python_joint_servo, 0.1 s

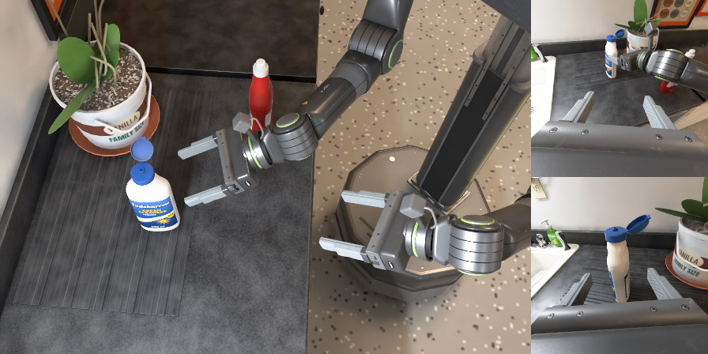R joints 33 -13 67 -63 -52 58, 731 -163 165, 81 -46 -36, -49 -87 0, 90. L joints 32 14 92 66 -81 134, 621 102 254, 35 -82 -46, -92 -40 0, 80. Torso joints 905. Camera 953 305 1037, -33 -37 -87, -76 65 0
right.servo_j([0.579, -0.233, 1.176, -1.101, -0.904, 1.020])
right.gripper.move(0.090)
left.servo_j([0.550, 0.250, 1.603, 1.159, -1.406, 2.334])
left.gripper.move(0.080)
torso.move(0.905)

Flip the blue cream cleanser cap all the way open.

finish()
